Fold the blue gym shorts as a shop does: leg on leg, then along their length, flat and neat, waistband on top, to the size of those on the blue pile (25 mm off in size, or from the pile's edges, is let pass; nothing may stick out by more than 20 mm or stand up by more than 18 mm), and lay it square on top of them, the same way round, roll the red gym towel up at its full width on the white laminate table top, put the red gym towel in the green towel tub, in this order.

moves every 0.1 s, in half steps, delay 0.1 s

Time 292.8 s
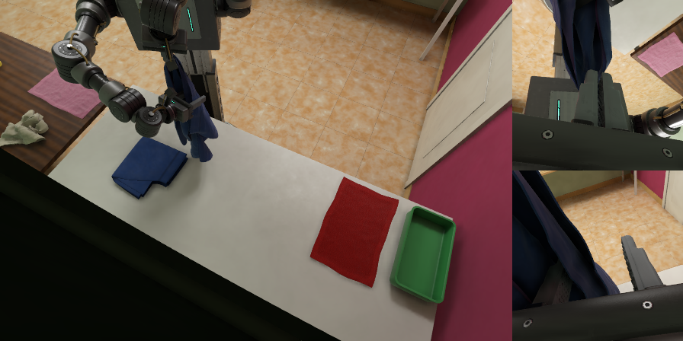C563 R447689422555529578582500443049e357657425 L432649420477590537403479491003e483591465

R496498506500486500500
hold
hold
hold
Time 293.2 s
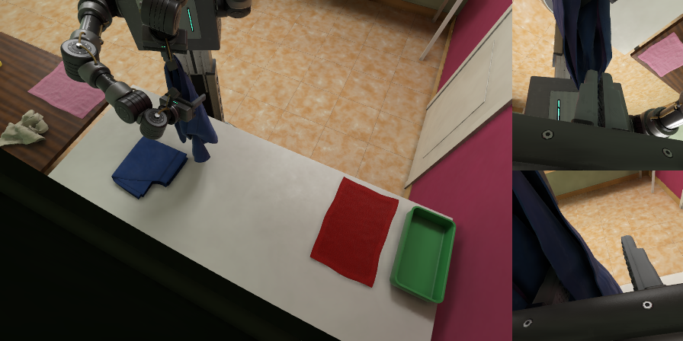C563 R447689423547529583587500451049e363656426 L432649420477590537403479490003e483591465

hold
hold
hold
hold
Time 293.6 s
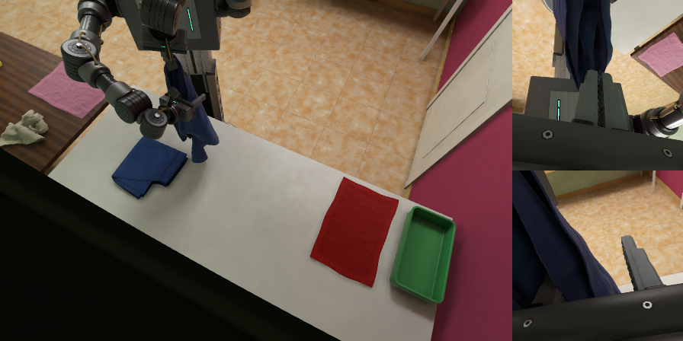C563 R447689423547529583587500451049e362656426 L432649420477590537403479490003e483591465

hold
hold
hold
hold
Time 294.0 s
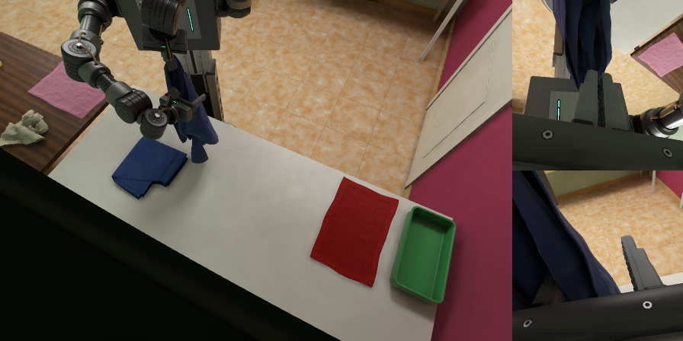C563 R447689423547529583587500451049e362656426 L432649420477590537403479490003e483591465

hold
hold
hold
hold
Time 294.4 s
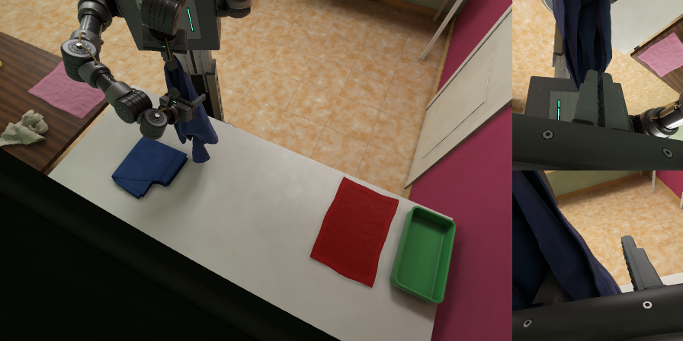C563 R447689423547529583587500451049e362656426 L432649420477590537403479490003e483591465

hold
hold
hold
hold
